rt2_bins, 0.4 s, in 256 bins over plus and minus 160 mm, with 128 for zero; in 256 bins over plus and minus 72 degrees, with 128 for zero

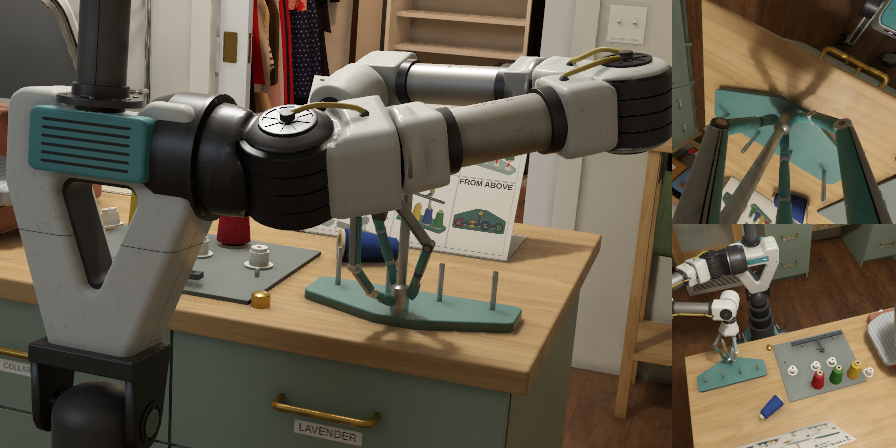R 414 -237 945, 30 -22 -93, 13 97 -19, 21, tips 0 -16 198, 15 8 199, -15 9 199. Base. Camera -1018 -604 1414, 92 30 -25, 32 -94 6

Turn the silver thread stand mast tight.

0 128 128 129 128 128 128 218 128 112 133 150 136 136 110 144 136 128 128 128
